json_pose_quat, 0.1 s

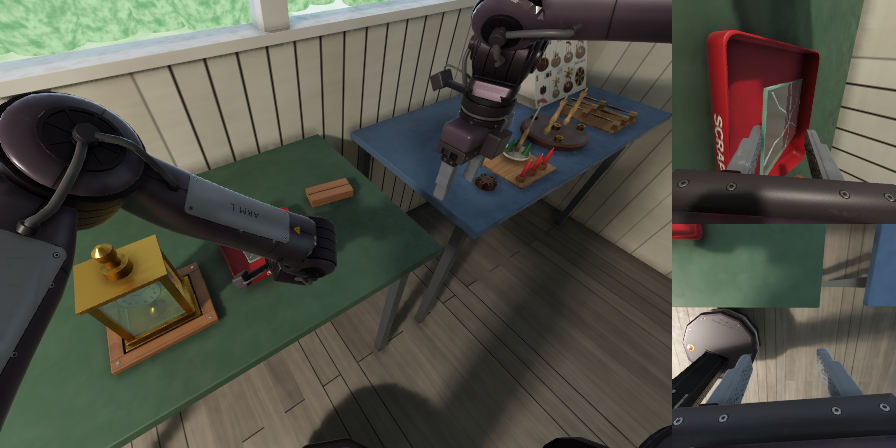R 499 -275 272, 0 0 -100, 49 -87 0, 70. L 581 86 60, 73 33 -60, 55 24 80, 46. Base. Head -8 48. Camera 135 -13 602, 67 -9 -74, -14 -99 0
{"right": {"position": [0.499, -0.275, 0.272], "rotation": [0.002, -0.967, -0.255, 0.000], "gripper": 0.070}, "left": {"position": [0.581, 0.086, 0.060], "rotation": [0.242, 0.487, 0.751, 0.376], "gripper": 0.046}, "base": [0.000, 0.000, 0.000], "head": [-0.142, 0.829]}

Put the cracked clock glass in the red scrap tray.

{"right": {"position": [0.498, -0.275, 0.272], "rotation": [0.001, -0.967, -0.255, 0.000]}, "left": {"position": [0.579, 0.084, 0.056], "rotation": [0.202, 0.504, 0.778, 0.316]}, "head": [-0.140, 0.830]}
